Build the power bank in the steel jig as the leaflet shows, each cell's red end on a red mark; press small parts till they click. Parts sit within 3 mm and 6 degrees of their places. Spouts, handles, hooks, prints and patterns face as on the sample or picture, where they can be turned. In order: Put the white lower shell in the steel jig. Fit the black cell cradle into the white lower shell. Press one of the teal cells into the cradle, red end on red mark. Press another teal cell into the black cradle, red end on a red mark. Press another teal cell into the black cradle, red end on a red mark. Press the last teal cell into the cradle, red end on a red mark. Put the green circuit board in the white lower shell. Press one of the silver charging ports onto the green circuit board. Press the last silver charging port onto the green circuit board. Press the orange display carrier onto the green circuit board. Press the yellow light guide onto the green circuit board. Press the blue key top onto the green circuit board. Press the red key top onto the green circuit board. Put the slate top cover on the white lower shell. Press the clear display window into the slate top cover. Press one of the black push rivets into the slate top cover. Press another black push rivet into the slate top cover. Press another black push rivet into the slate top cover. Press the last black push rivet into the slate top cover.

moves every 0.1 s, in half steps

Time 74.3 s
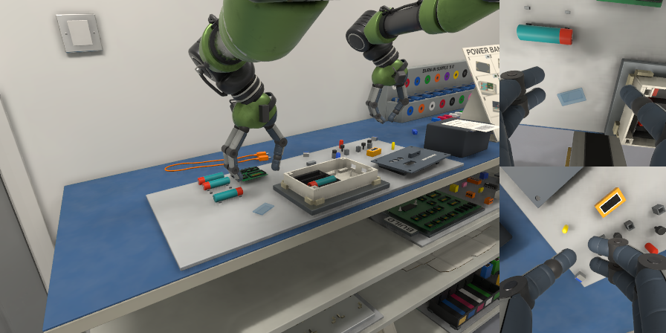C520 R590548462500600500400500498012t500485645i512514646m488514646e600475382 L497555397496600498588505546074t500546645i512455646m488455647e509478312

L406536515503498495500
L438534508
L469522503
hold
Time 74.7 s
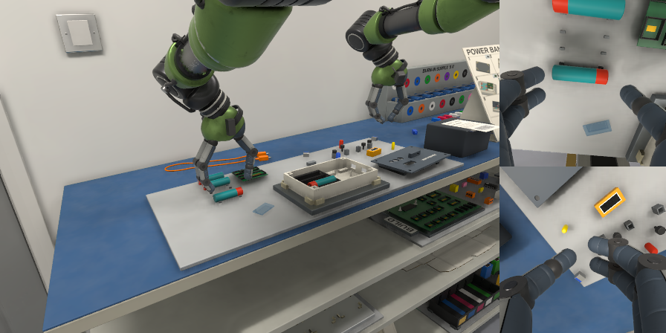C520 R590548462500600500400500498012t500485645i512514646m488514646e600475382 L482561400499600499588501547074t500546645i512455646m488455647e505477320

hold
hold
L501500498
hold
L501504498
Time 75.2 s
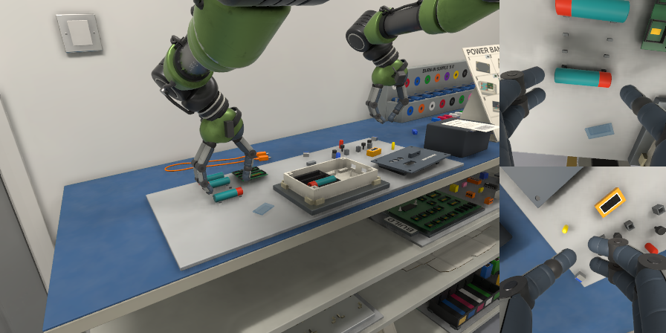C520 R590548462500600500400500498012t500485645i512514646m488514646e600475382 L481562400499600499588502547074t500546645i512455646m488455647e504477320

L503510500
L503518500
L503526500
L501528498
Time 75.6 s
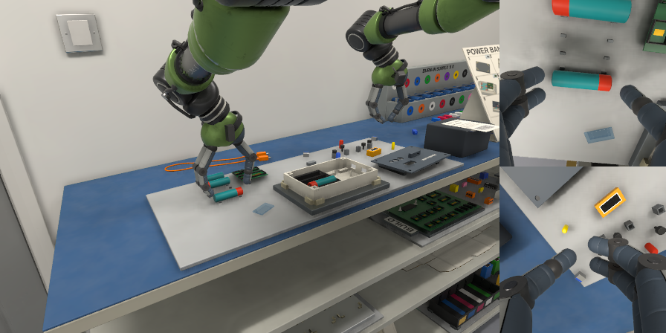C520 R590548462500600500400500498012t500485645i512514646m488514646e600475382 L481564400499600499588502547074t500546645i512455646m488455647e504477321

L501528498
L500520500
hold
hold
